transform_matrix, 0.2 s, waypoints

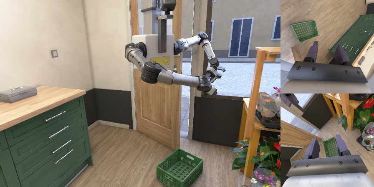R 493 85 1005, -17 83 -53, 95 1 -30, 50. L 274 399 1001, 19 -62 -77, -16 -79 59, 50. Base. Camera 1128 -937 1364, -78 55 -30, 58 81 -4
right matrix: 0.247 0.953 -0.174 0.493 0.555 0.008 0.832 0.085 0.794 -0.302 -0.527 1.005; gripper: 0.050
left matrix: 0.969 -0.164 0.187 0.274 -0.014 -0.788 -0.615 0.399 0.248 0.593 -0.766 1.001; gripper: 0.050
base: 0.000 0.000 0.000

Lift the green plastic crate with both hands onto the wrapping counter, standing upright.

right matrix: 0.364 0.930 -0.053 0.482 0.479 -0.138 0.867 0.082 0.799 -0.341 -0.496 0.947
left matrix: 0.965 -0.121 0.233 0.259 0.041 -0.807 -0.590 0.402 0.259 0.579 -0.773 0.959
